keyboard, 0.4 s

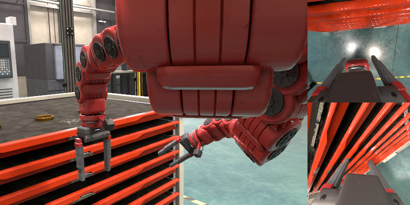R 47 389 1063, -74 59 30, 65 75 13, 62. L -175 314 760, 0 100 0, 66 0 75, 80. Camera 380, 0 15 99, 100 1 0

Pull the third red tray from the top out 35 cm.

R> a41 r1 s1 k1 e10 j12
